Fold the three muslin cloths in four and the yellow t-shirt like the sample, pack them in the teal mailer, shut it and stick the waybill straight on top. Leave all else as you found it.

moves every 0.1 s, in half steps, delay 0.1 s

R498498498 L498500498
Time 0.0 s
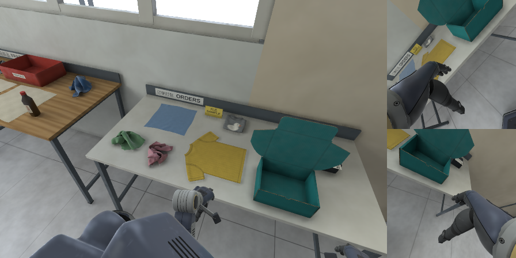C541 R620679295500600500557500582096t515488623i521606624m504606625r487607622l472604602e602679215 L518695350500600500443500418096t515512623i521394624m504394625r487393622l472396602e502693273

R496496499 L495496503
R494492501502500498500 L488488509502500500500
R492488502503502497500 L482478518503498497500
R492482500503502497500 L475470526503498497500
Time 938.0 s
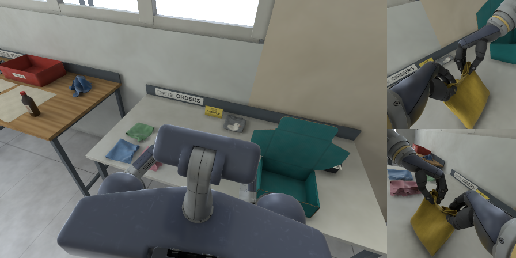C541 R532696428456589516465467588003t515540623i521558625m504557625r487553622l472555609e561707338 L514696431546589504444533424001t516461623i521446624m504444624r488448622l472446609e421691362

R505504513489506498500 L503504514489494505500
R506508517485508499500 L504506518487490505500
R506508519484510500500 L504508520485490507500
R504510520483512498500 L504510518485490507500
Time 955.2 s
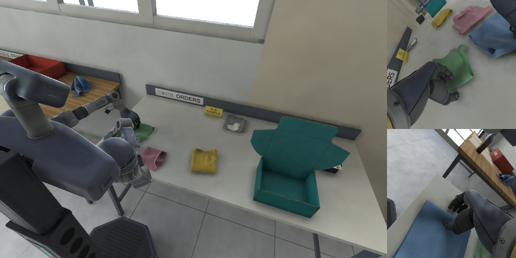C541 R385725460500600500406500533034t515523624i521571625m504572625r487572622l472574610e443704391 L403725508500600500406500534033t515478625i521429626m504429625r488428621l473426609e336671457

L500506498500500502500i500499500
Rt500499500 L500506498
Lm501499501
hold
Rt500503501i500495500m500495500r500495500l500496500 Lt500494500i500504500m500504501r500505500l500505500
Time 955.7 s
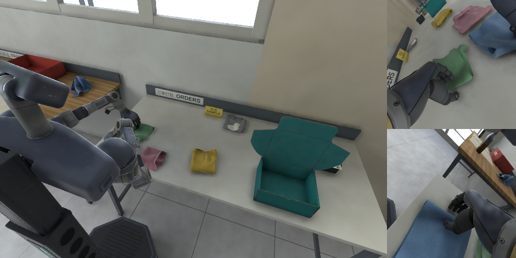C541 R385725460500600500406500533033t515523624i521571625m504572625r487572622l472574610e443704391 L403725507501600500406500534033t515478625i521430625m504429625r488428621l473426609e337671457

hold
Rt500504500i500495500m500495500r500494500l500496500 Lt500494500i500504500m500505500l500505500
R500506498t500506500i500496500m500495500r500496500l500495500 Lt500496500i500505500m500505500r500504500l500505500
Rt500503499i500499500m500499500r500495500l500493500 Lt500497499i500501500m500501500r500505500l500505500
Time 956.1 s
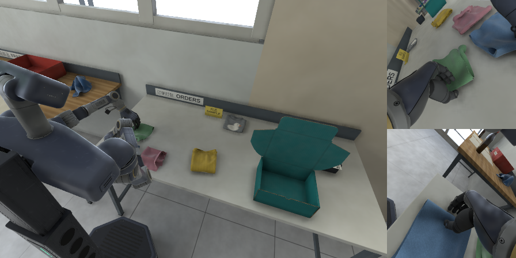C541 R386725460500600500406500533026t515525625i521566625m504566625r487566622l472570610e443704391 L403725507501600500406500534023t515472625i521433625m504434625r488433621l473431609e337671457

Rt500508498i500497499m500499499r500495500 Lt501493498i500503500m500501500r500505500l500505500
Rt500502500i500499500m500499500r500497500 Lt501491497i500504499m500502499r500505500l500504500
Rt500505499i500497499m500498499r500496500l500497500
Rt500506499i500496500m500497500
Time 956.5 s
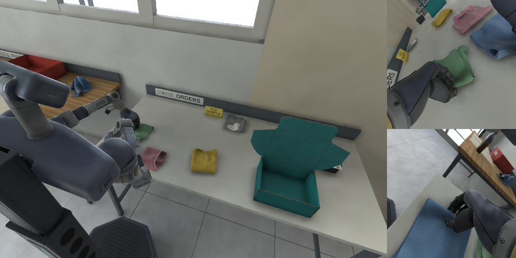C541 R386725460500600500406500533020t515529624i521564625m504564625r487561622l473563610e443704391 L403725507501600500406500534013t516465623i521436625m504436624r488439621l473437609e337671457

Rt500507498i500496499l500498500 Lt500498500
hold
Rt501504499i500498499m500498499r500499500l500498500
Rm500498500 Lt500498500i500502500l500501500
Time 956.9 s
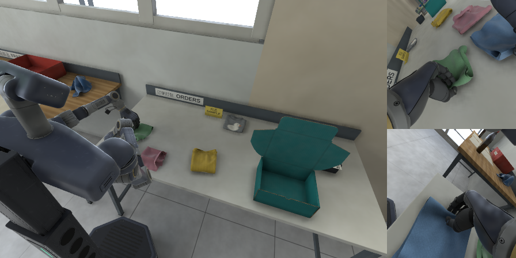C541 R385726460500600500406500533012t515535622i521561625m504561624r487558622l473560610e443704391 L403725507500600500406500534010t516463623i521437624m504437624r488440621l473438609e337671457

Rt500502500
Lt500499500r500501500
Rt500501500i500498500r500499500 Lt500501500m500501501l500501500
Rt500500501i500499500l500499500 Lt499502501i500501500
Rt500499501m500501500 Lt499503501i500500501m500500501r500501500
Rt500498501r500499500
Ri500499500l500499500 Lr500501500l500501500
Rr500499500 Lr500501500l500502500
Lt500501500r500501500
Rt500498501
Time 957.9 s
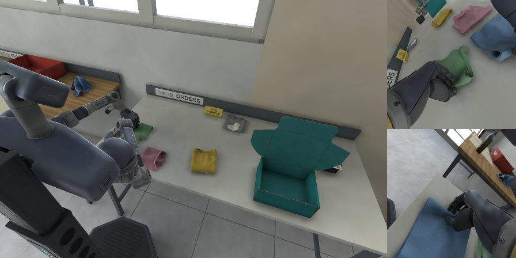C541 R385725460500600500406500533012t515534623i521561625m504561625r487556622l473558610e443704391 L403725507501600500406500534012t515466624i521438625m504438625r488443621l473441609e337671457

Rt500499500m500499500 Lt500499500i500501500m500501500
Rt500504499i499496499m500498499 Lt501494499i500503499m500502500
Rt501505499 Lt501493499
Rm500498500 Li500503499m500502500r500501500
Ri500496499 Lt500496499i500503499
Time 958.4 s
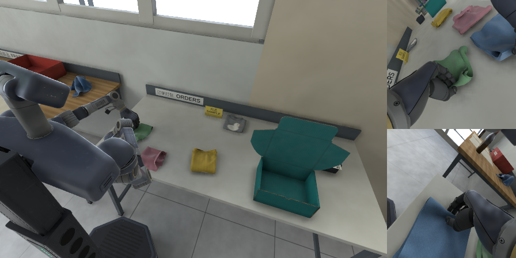C541 R385725460500600500406500533010t515535623i521561625m504559624r487556622l473558610e443704391 L403725508500600500406500534006t516461623i521440625m504440625r488443621l473441609e337671457

R500504498t500505499r500499500l500499500 Lt500497499i500503499m500502500l499501500
Ri500495499m500499500 Lt500497499r500501500
Li500503500
Rt500505499m500499500r500499500l500499500 Ll500501500
Rt500504499i500496499m500498500r500499500l500499500 Lr500501500
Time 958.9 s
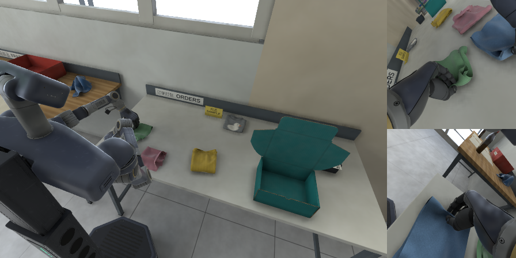C541 R385726460500600500406500533005t516538623i521557625m504558625r487555622l473557610e443704391 L403725508500600500406500534003t516460623i521441625m504441625r488444621l472442609e337671457

Rr500498500 Lt500496499m500501500
Rt500503499l500499500 Li500503499r500501500l500501500
Rt500503499l500499500
Lm500502500r500501500
R502500498 L497502497
R502498498 L497500497
R502494498 L500496498
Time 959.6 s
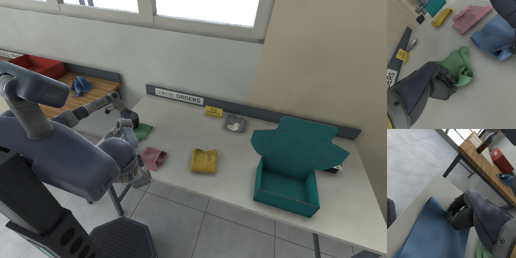C541 R385726460500600500406500533003t516539622i521556624m504557625r487553622l473555610e443704391 L403725507500600500406500534002t516459623i521442625m504442625r488446621l472443609e336671457

R502490498 L500492498t500496499l500501500
R502486498i500498500l500499500 L501488496
R501486496t500502500 L501486496i499503499
R499490496m500499500 L502488498t500496499r500501500
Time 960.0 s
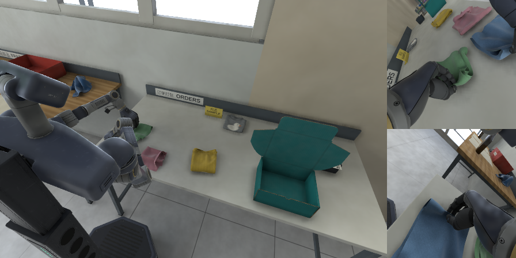C541 R386723460500600500406500533002t516540622i521556625m504556625r487553622l473555610e444703392 L403723507500600500406500534001t516459623i521442625m504443625r488446621l472444609e336671457

R500492498t500503499i500498499r500499500 L502492498i500504499
R502492498i500497499m500498499r500498500l499499500 L502492498
R503488497500500502500 L503488495i500504499m500502499
R505482497 L507482494r500501500l500501500
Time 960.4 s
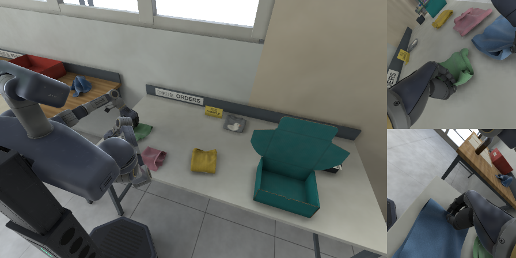C541 R386721460499600500406500533001t516540622i521556625m504555624r487552622l472554610e444703392 L403721507500600500406500534001t516459623i521442625m504443625r488446622l472444609e336670457

R507476496503500503500 L507476494
R509470496503500503500 L509472494
R509468494501500504500 L509470494
R509468494501500506500 L509468494
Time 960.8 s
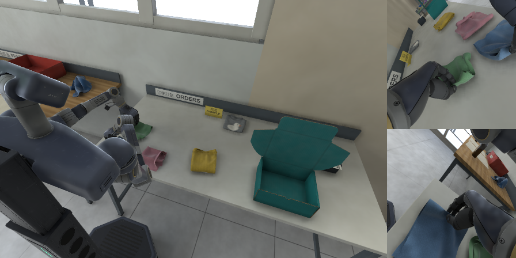C541 R387716459497600501406497533001t516540622i521555625m504555624r487552622l472554610e444703393 L405716507500600500406500534001t516459623i521442625m504443625r488447622l472445609e336669458

R511470494 L509468496
R511468495501500504500 L507468496
R509466496501500506500 L505468495e500482508
R509468494501502506500 L503468495499498496500
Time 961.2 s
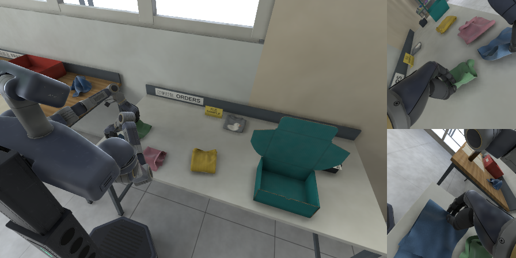C541 R389709459493600502406493533001t516540622i521555625m504555624r487552622l472554610e445702394 L407709506500600500406500534001t516459623i521442625m504443625r488447622l472445609e336666459

R509468494501502504500 L503468495499498494500
R511468495503500503500 L501468496497500495500
R511468495503502505500 L501468496497500495500
R511468495501502506500 L503468493499498494500
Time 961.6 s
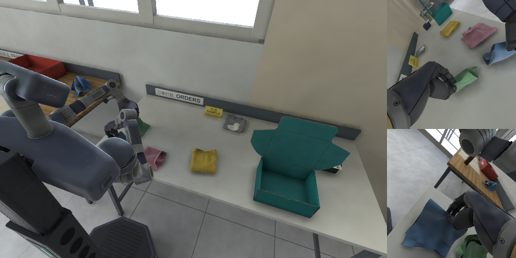C541 R391702458490599504407489535001t516540622i521555625m504555624r487552622l472554610e446702395 L407702506504600498406504533001t516459623i521442625m504443625r488447622l472445609e334664459

R511468495501502506500 L501468494499498494500
R511468494503500505500 L499468494499498494500
R511468494503500505500 L500466492499498494500
R511468495501502506500 L500466492497498495500
